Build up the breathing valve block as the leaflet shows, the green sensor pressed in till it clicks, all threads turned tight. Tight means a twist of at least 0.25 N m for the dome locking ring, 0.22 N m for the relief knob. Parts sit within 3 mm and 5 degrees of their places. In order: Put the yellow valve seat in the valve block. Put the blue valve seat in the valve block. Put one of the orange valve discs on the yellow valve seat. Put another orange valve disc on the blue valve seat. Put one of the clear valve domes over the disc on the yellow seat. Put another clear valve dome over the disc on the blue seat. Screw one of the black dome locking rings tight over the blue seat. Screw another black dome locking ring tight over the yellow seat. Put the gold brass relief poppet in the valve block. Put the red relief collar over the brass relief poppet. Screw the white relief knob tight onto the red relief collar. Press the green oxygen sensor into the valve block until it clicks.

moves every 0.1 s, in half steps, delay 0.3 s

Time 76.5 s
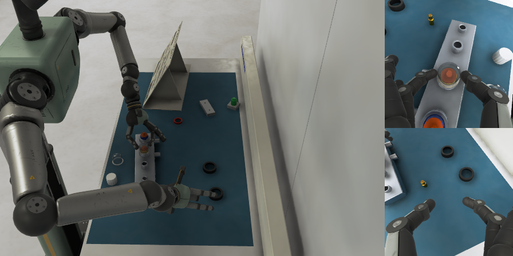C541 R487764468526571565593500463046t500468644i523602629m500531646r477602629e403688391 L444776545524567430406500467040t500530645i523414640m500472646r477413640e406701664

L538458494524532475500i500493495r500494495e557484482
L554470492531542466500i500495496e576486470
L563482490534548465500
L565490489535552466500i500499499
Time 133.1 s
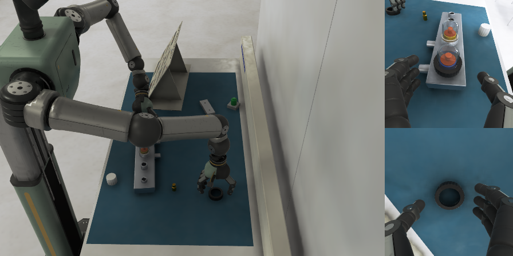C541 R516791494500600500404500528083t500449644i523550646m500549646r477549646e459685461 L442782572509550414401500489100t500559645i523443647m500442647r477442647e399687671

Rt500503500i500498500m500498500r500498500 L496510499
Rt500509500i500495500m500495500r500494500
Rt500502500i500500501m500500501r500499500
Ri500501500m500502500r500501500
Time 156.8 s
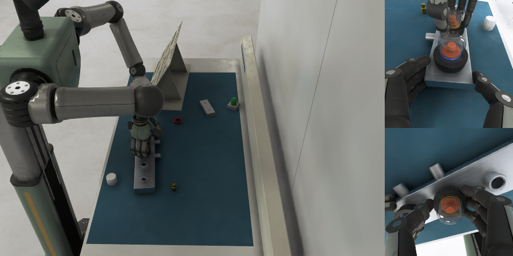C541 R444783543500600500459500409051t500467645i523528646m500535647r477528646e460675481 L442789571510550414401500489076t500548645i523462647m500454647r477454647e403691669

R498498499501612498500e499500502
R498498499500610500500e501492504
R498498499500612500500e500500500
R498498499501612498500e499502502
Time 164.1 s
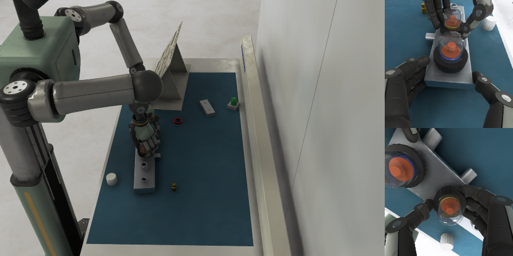C541 R443784543499600500573500432051t500467644i523528646m500535647r477528645e460666487 L442789572510550414401501489076t500548645i523461647m500454646r477454647e403691669

R501498498500614500500
R499498497500614500500m500484497
R499498497501612498500
R499498497501614498500
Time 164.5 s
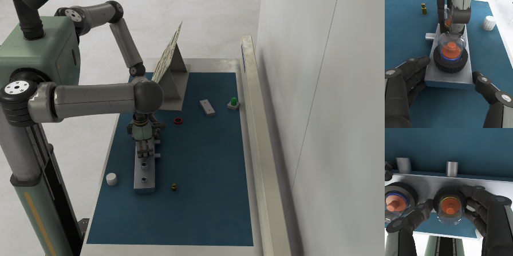C541 R444784543500600500511500401050t500467645i523527646m500535647r477527646e460672483 L442789571510550414401501489076t500548645i523461647m500454646r477454647e403691669

R499496497500616500500e498526489
R499498497500614500500e499504502
R498498499498614499500e500498506
R498496499498614499500e501494504
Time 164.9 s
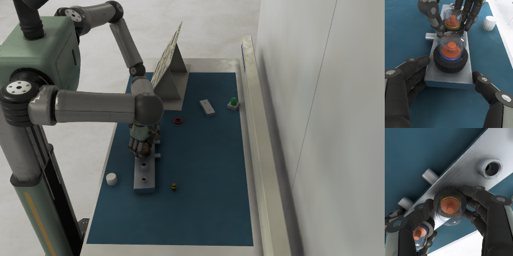C541 R444784543500600500433500426050t500467645i523527646m500535647r477527646e460680479 L442789571510550414401501489076t500548645i523461647m500454646r477454647e403691669

R498498499501614498500
R498498499501612498500e500498500
R498496499501614498500e501498498
R498498499501614498500e501494504
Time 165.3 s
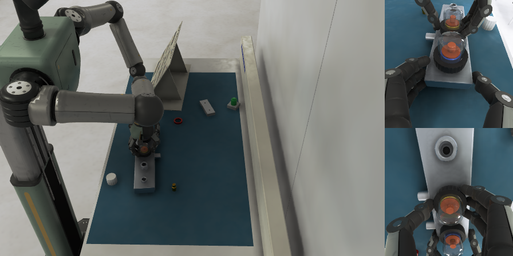C541 R444784543500600499400500502050t500467645i523527646m500535647r477527646e460680479 L442789571510550414401501489076t500548645i523461647m500454646r477454647e403691669

R498498499500614500500e500500500
R498496499500614500500e500500500
R500498500501608498500e499502502
R499498502501594498500e499502502
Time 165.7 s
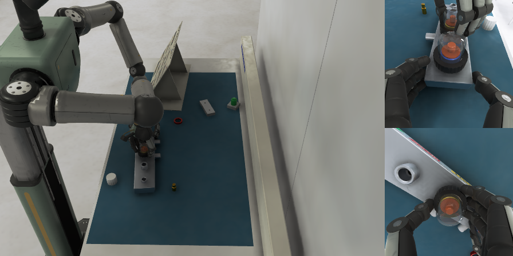C541 R444784543500600500436500577050t500467645i523527646m500535647r477527646e460681479 L442789571510550414401501489076t500548645i523461647m500454646r477454647e403691669

R499496502500584500500e501492504
R500498500500582500500
R500498500501580498500e499510497
R500498500501584498500e501494504
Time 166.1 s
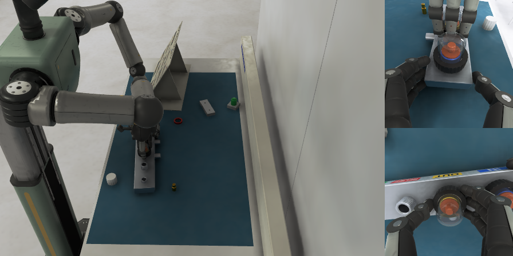C541 R443784543500600500506500600050t500467645i523527646m500535647r477527646e460681478 L442789571510550414401501489076t500548645i523461647m500454646r477454647e403691669

R500498500500584500500e501490509
R500498500500582500500
R503498499501566498500
R504498495499536497500i500501500m500485497r500492498
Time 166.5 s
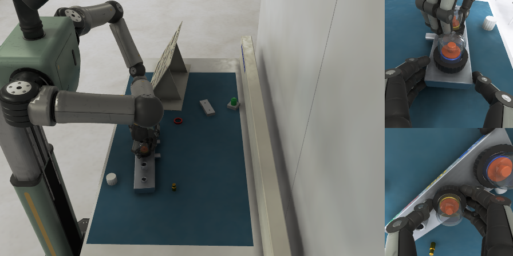C541 R443784543500600500561500580050t500467645i523526646m500535647r477526646e460681478 L442789571510550414401501489076t500548645i523461647m500454646r477454647e403691669

hold
R501498498500504500500i500499500r500495499
hold
R501498498500506500500t500523493i500495499m500483496r500493499
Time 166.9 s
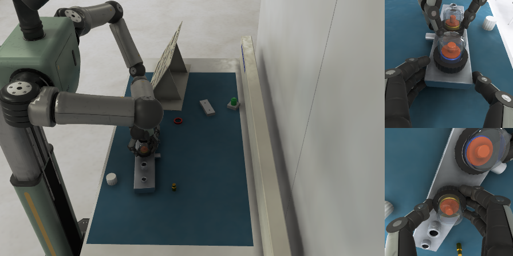C541 R443784543500600500585500553050t500466645i523526646m500534647r477527646e460683478 L442789571510550414401501489076t500548645i523461647m500454646r477454647e403691669

R501498498500510500500t500524492i500494498m500482496r500492498
R501498498500516500500t500525492i500493499m500481496r500491498
R501498498501520498500
R503498499501518498500
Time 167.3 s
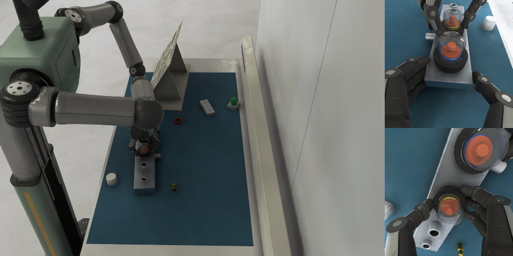C541 R443784543500600500586500552050t500467645i523526646m500534647r477526646e460683478 L442789571510550414401501489076t500548645i523461647m500454646r477454647e403691669

hold
hold
Rt500519495i500497499m500485497r500492498
R503496497t500507499i500499500m500495500r500497500
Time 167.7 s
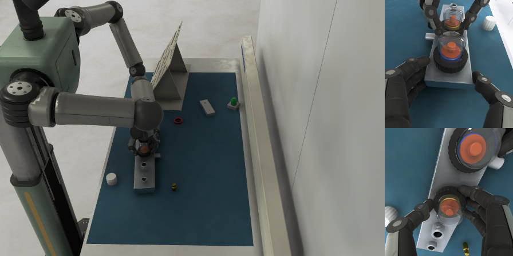C541 R443784543500600500590500544050t500467645i523524646m500534647r477527646e460684478 L442789571510550414401501489076t500548645i523461647m500454646r477454647e403691669

Rt500499500i500501500m500501500r500501500
hold
Ri500501500m500501500r500501500
Rt500501500i500501500m500501500r500502500
Rt500499500i500503500m500503500r500504500
Rt500495500i500510500m500507500r500509500
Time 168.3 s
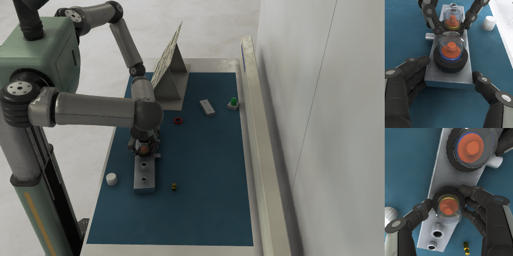C541 R444784543500600500590500543054t500464645i523525646m500535647r477528646e460684477 L442789571510550414401501489076t500548645i523461647m500454646r477454647e403691669

Rt500492499i500517500m500508499r500511500
R496496499t500492499i500513500m500505499
R496488499t500497500i500507501m500501500
R497476497t500501500i500501500m500499500
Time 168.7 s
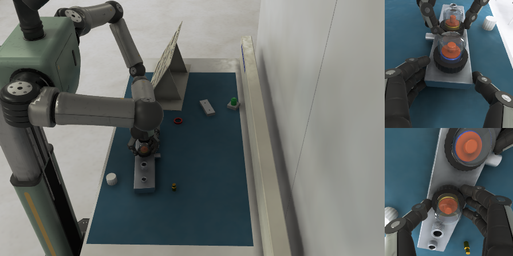C541 R444784543500600500591500542059t500461645i523529646m500538647r477532646e460684477 L442789571510550414401501489076t500548645i523461647m500454646r477454647e403691669

R497460497m500498500e504466499
R496448499r500501501e506442506
R496454499
R497468497
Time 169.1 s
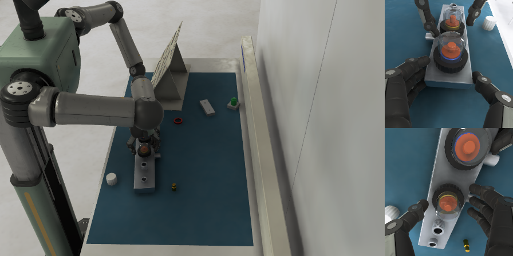C541 R444781543500600500591500542069t500456645i523542647m500542647r477540646e460682477 L442789571510550414401501489076t500548645i523461647m500454646r477454647e403691669

R499482497
hold
hold
hold
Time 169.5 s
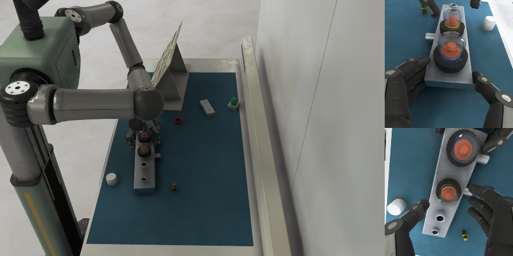C541 R444772543500600500591500542066t500457645i523541646m500541646r477541647e461673477 L442789571510550414401501489076t500548645i523461647m500454646r477454647e403691669

hold
Rt500499501i500504501m500501501r500503500
Rt500490503i500516501m500509502r500519501
Rt500480503i500541496m500521502r500532498
Rt500472500i500549487m500528500r500549487
Rt500479499i500541483m500523498r500539485
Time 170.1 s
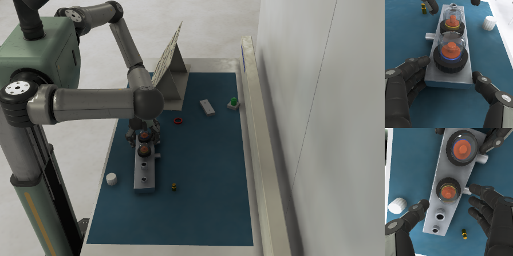C541 R444772543500600500591500542068t500456645i523543647m500542647r477543647e461673477 L442789571510550414401501489076t500548645i523461647m500454646r477454647e403691669

Rt500487498i500523487r500523488
Rt500492498i500512492r500510493
Ri500505496r500507495
hold
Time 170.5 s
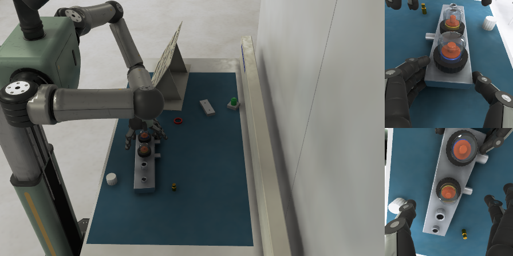C541 R444772543500600500591500542123t500430647i523595635m500571648r477592637e461673477 L442789571510550414401501489076t500548645i523461647m500454646r477454647e403691669

R499492497t500503500m500497500r500504497
R504482495t500507500m500494500
R519472490503506499500t500510500m500491500e501494473
R541466481508512496500t500510499m500490499
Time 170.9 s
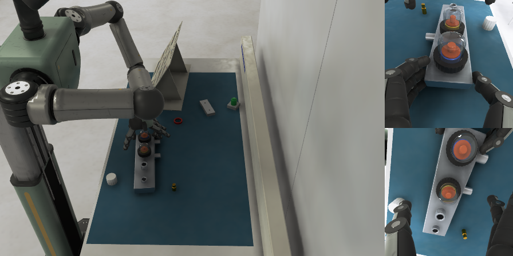C541 R444772543500600500591500542126t500425645i523602630m500573647r477601630e461673477 L442789571510550414401501489076t500548645i523461647m500454646r477454647e403691669

R557470471515518495500t500509499m500490499
R565480468517520493500t500507499m500490499
R566486468517520493500t500506500m500490500
R568490471517520493500t500506499m500489500
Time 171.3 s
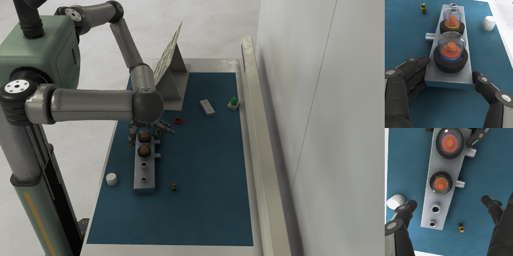C541 R450766540502600504593497536108t500436646i523601630m500562647r477603629e461671472 L442789571509550414401501489076t500548645i523461647m500454646r477454647e404690669

R568494471517522495500t500507500m500489501
R568496469518522496500t500508499m500488500
R566498468518520496500t500508500m500488500e481506434
R567498467518520496500t500509500m500488500
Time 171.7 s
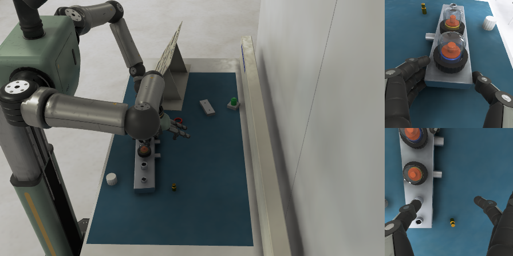C541 R466763534508598516597489520088t500444645i523601630m500549646r477603629e460671454 L442789571510550414401501489076t500548645i523461647m500454646r477454647e404690669

R565498468518518496500t500509500m500489500
R565500466520518497500t500509500m500489500
R563502461520520498500t500509500m500490500
R558502455520520498500t500509500m500495500
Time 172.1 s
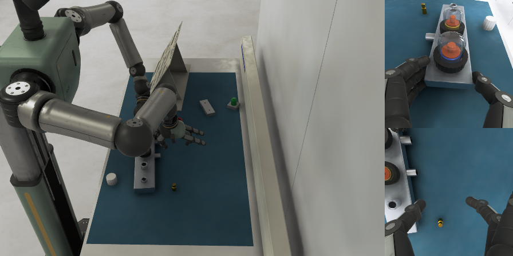C541 R481763528513595527599485503065t500452645i523601630m500535647r477603629e455673440 L442789571510550414401501489076t500548645i523461647m500454646r477454647e403691669

R539506450522518499500t500510500m500496500e465516443
R506512443521518501500t500511500
R474518442521518501500t500512500
R450524448521518501500t500505499i500500499m500490498r500498501
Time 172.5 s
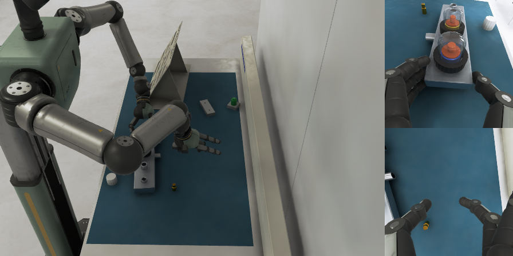C541 R495764519519590539598485487045t500462645i523601630m500525647r477603629e450677429 L442789571510550414401501489076t500548645i523461647m500454646r477454647e403691669

R442530454521518501500t500501500i500501499m500499500r500500499
R441534458523518502500t500502500m500502500r500501499
R442538460522516504500t500503500
R446538462522514504500i500504497
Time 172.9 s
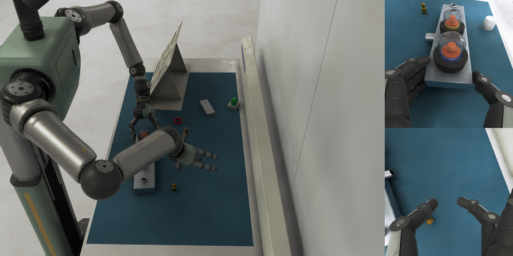C541 R489768508524584549595489472029t500472645i523600631m500519646r477601630e437683413 L442789571510550414401501489076t500548645i523461647m500454646r477454647e403691669

R454534467518514502500
R466526475514510503500i500502498
R479516488508504501500t500501500
R491506495e498498499
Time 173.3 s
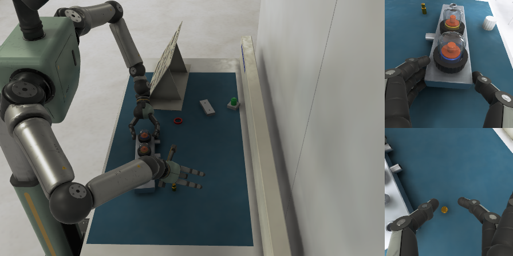C541 R478777499529576558591497459031t500474645i523602630m500523646r477603629e420689401 L442789571510550414401501489076t500548645i523461647m500454646r477454647e403691669

hold
hold
hold
R498498499
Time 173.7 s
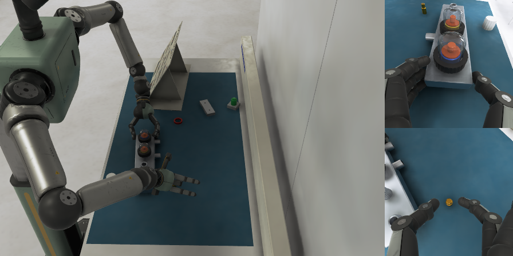C541 R474780497530573561590499456031t500475645i523603629m500523646r477603629e414691397 L442789571510550414401501489076t500548645i523461647m500454646r477454647e403691669

hold
R499498502
hold
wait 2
R499510502
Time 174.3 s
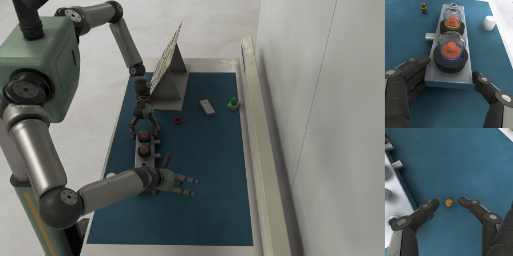C541 R474780497530573561590499456030t500475645i523603629m500523646r477603629e415690398 L442789571510550414401501489076t500548645i523461647m500454646r477454647e403691669

R500524506
R499536508
R500538506502502501500
R501534504
R497526501500500500500
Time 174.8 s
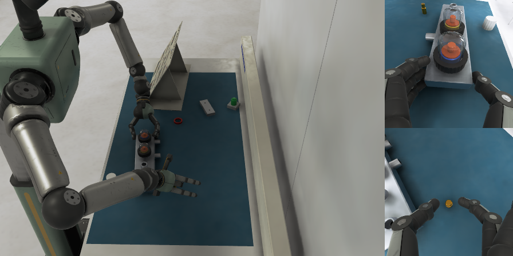C541 R475785499530573561590500456030t500475645i523603629m500523646r477603629e416693399 L442789571510550414401501489076t500548645i523461647m500454646r477454647e403691669

R499514497
hold
hold
hold
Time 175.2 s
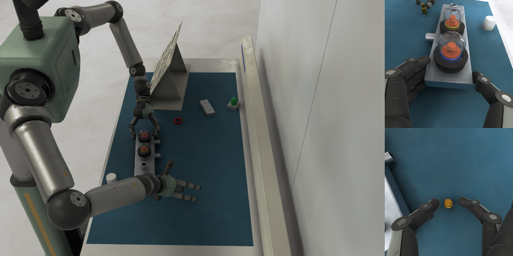C541 R475790499530573561590500456030t500475645i523603629m500523646r477603629e417696401 L442789571510550414401501489076t500548645i523461647m500454646r477454647e403691669

Rt500503500m500497500
Rt500505500m500495500
hold
Rt500505500m500495500
Rt500505500m500495500
Rt500505500m500495500
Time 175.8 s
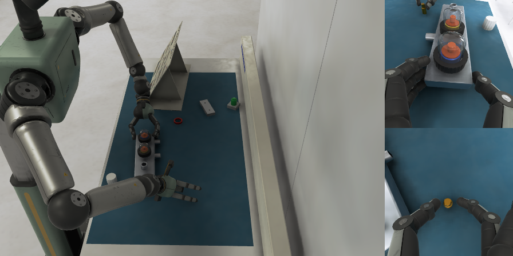C541 R475791499530573561590500456024t500478645i523603629m500520646r477603629e417697401 L442789571510550414401501489076t500548645i523461647m500454646r477454647e403691669

Rt500505500m500495500
Rt500505500m500495500
Rt500505500
Rt500502499i500498502m500496498r500498502
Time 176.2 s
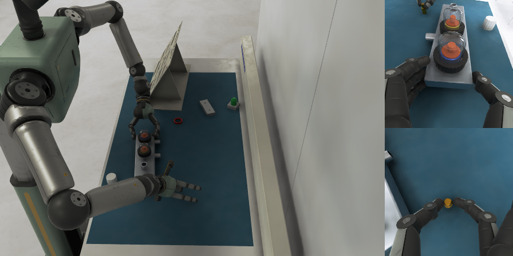C541 R475791499530573561590500456014t500483645i523603629m500515647r477603629e417697401 L442789571510550414401501489076t500548645i523461647m500454646r477454647e403691669

Rt500503498i500494505m500494497r500494505
Rt500505498m500491497r500494505
R496492501i500494505m500492498r500494505
R496480501i500494505r500494505
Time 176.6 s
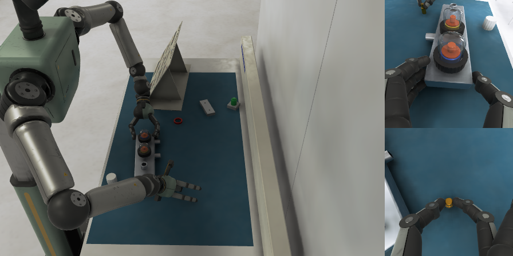C541 R475791499530573561590500456010t500485645i523602630m500513647r477602630e417697401 L442789571510550414401501489076t500548645i523461647m500454646r477454647e403691669

R498460499i500494505r500494505
R496438501500496500500i500497502e500466487
R488420504500494500500i500500499r500499501
R478408509500492500500
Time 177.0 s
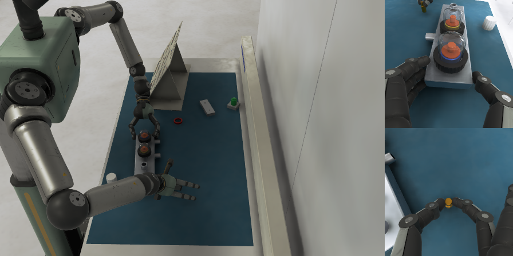C541 R475788499530573561590500455009t500486645i523595636m500512647r477595636e417696401 L442789571510550414401501489076t500548645i523461647m500454646r477454647e403691669

R457420519500492500500
R434450532500492500500
R418478541500490500500
R412492545500490500500e503506503
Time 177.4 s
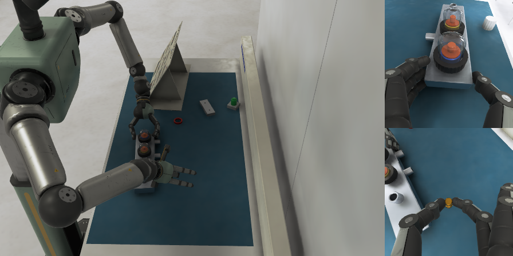C541 R472770501528573562591500459009t500486645i523590640m500512647r477592638e415688397 L442789571510550414401501489076t500548645i523461647m500454646r477454647e403691669

R414506544500492500500
R425518539500494500500
R439524529502494501500
R460518518502494501500
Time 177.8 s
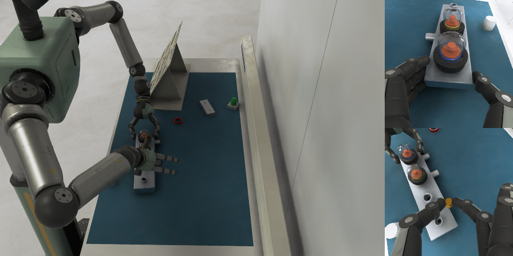C541 R455766510524573564594500466009t500486645i523589640m500512647r477592638e413687396 L442789571510550414401501489076t500548645i523461647m500454646r477454647e403691669

R478512507
R490504503
R496500501
hold
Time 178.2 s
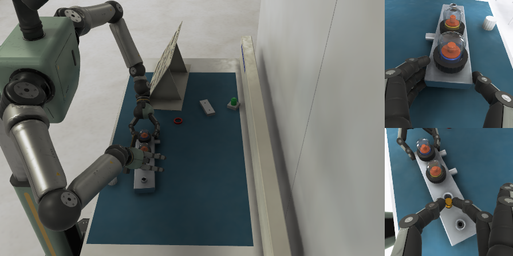C541 R444771516521573565595500469009t500486645i523589640m500512647r477592638e414692398 L442789571510550414401501489076t500548645i523461647m500454646r477454647e403691669

hold
R503506510
R508514520
R509514522
R507510517
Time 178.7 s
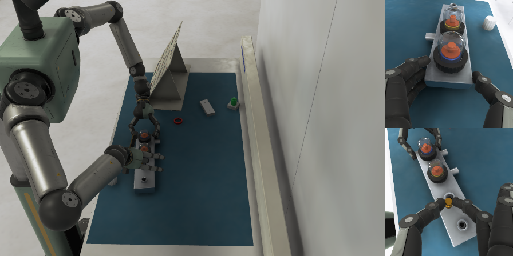C541 R443771516521573565595500469009t500486645i523589640m500512647r477592638e414693398 L442789571510550414401501489076t500548645i523461647m500454646r477454647e403691669

R501510509
R497510501
R496514499
R496518499
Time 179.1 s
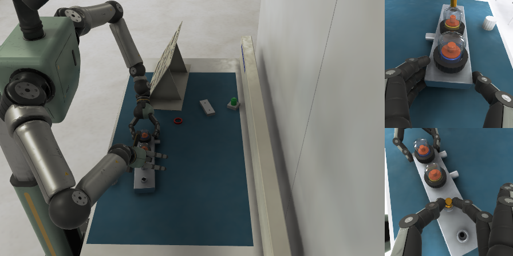C541 R445774521520573565595500469009t500486645i523589640m500512647r477592638e418696402 L442789571509550414401500489076t500548645i523461647m500454646r477454647e403691669

R498520499e504506506
R498518499e504504506
R498514499
R499510497
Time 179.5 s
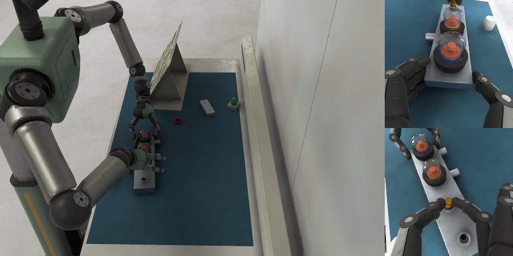C541 R445778521520573565595501469009t500486645i523589640m500512647r477592638e418698402 L442789571510550414401501489076t500548645i523461647m500454646r477454647e403691669

hold
hold
hold
R498498499t500502499i500502499m500496498 Lt500497500m500504500r500504500
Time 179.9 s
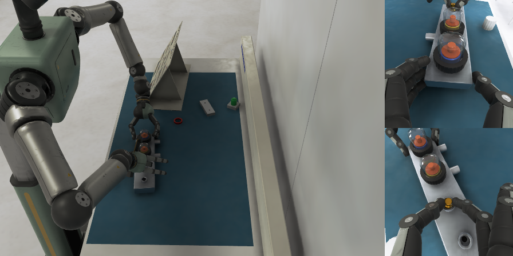C541 R445781521520573565595501470008t500486645i523589640m500512647r477592638e418699403 L442789571510550414401501489076t500548645i523461647m500454646r477454647e403691669

Rt500501500i500501500m500501500 Lt500499500m500500501r500500501
Rt500499500 L496496499t500501500m500499500r500499500
Rm500501500 Li500499500
Rt500499500m500501500 L499498497t500502500i500498500m500500499r500500499
R498496499t500499500m500501500 L499496497t500502500i500497500m500499500r500499500
R498486499t500495500m500505500 L498486499t500505500i500494500m500496500r500496500
R498472499t500491499i500507495m500508499r500505496 L498470499t500508500i500488500m500492500r500491500
